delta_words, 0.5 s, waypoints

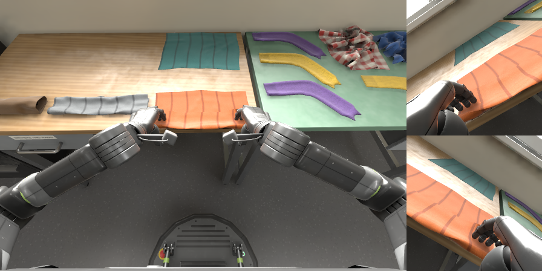R 116 482 303, -14 97 19, -1 -19 98, 71, tips 14 4 124, 21 89 125, 4 91 125, -13 90 121, -28 92 108. L -132 482 301, 13 97 19, 2 19 -98, 70, tips 14 -5 124, 21 -89 125, 4 -90 125, -13 -90 122, -27 -88 110. Base. Head 0 52. Camera 1271, 0 86 50, 100 0 0

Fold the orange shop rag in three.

R down 9 near 19 tipaway 9 close 1t500500500i500499500m501496501r500500500l500500500 L down 8 near 19 tipaway 9 close 1t500499500i500501500m500501500r500500500l499496499 B500500500 E499500
